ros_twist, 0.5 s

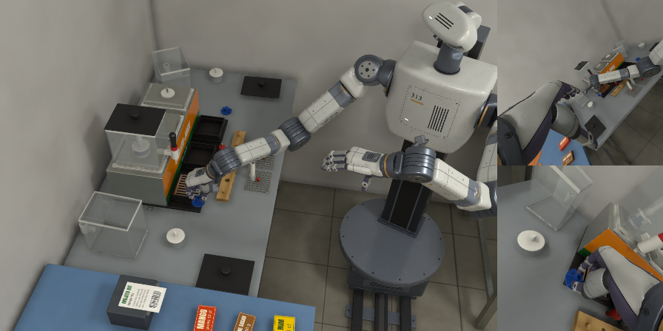R 603 -574 83, 0 -1 -100, 33 -94 1, 5, tips 15 32 124, 17 59 126, 7 45 63, -10 43 56, -22 42 51. L 573 -88 458, 0 -36 -93, 0 93 -36, 96, tips 15 12 123, 21 -106 124, 4 -106 125, -13 -107 122, -28 -104 102. Base. Camera 1542 194 1527, -59 -35 -73, -52 85 1

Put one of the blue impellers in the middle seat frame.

right_twist: {linear: {x: -0.170, y: -0.111, z: 0.091}, angular: {x: 0.01, y: -0.01, z: 0.02}}
right_gripper: {position: 0.000}
right_thumb: {thumb_x: -0.001, thumb_y: 0.002, thumb_z: -0.002}
right_index: {index_x: 0.000, index_y: 0.000, index_z: 0.000}
right_middle: {middle_x: 0.000, middle_y: 0.000, middle_z: 0.000}
right_ring: {ring_x: 0.000, ring_y: 0.000, ring_z: 0.000}
right_little: {little_x: 0.000, little_y: 0.000, little_z: 0.000}
left_twist: {linear: {x: 0.000, y: 0.000, z: 0.000}, angular: {x: 0.00, y: 0.00, z: 0.00}}
left_gripper: {position: 0.096}
left_thumb: {thumb_x: 0.000, thumb_y: 0.000, thumb_z: 0.000}
left_index: {index_x: 0.000, index_y: 0.000, index_z: 0.000}
left_middle: {middle_x: 0.000, middle_y: 0.000, middle_z: 0.000}
left_ring: {ring_x: 0.000, ring_y: 0.000, ring_z: 0.000}
left_little: {little_x: 0.000, little_y: 0.000, little_z: 0.000}
cmd_vel: {linear: {x: 0.000, y: 0.000}, angular: {z: 0.000}}
